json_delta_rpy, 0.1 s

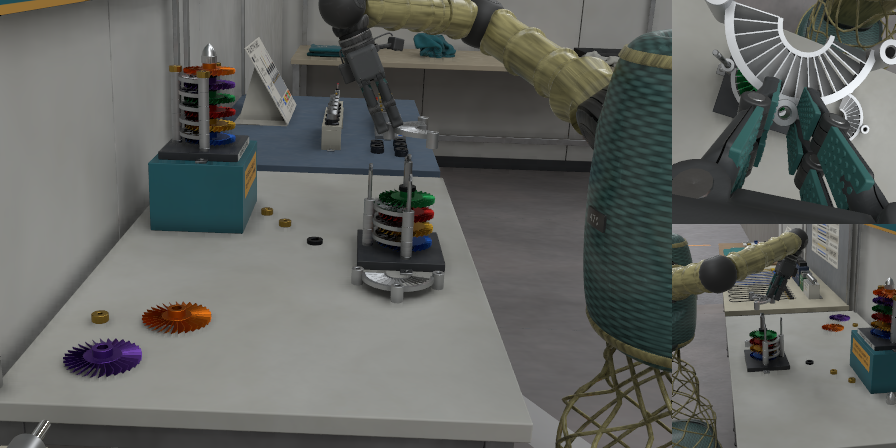R 463 -389 280, -40 4 -91, 10 99 0, 18. Base. Camera 779 1205 579, -13 -94 -30, -99 13 3

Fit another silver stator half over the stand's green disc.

{"arm": {"position": {"x": -0.7, "y": -4.4, "z": -11.3}, "rotation": {"roll": 0.1, "pitch": -0.1, "yaw": -0.6}, "grip": 0.00}}
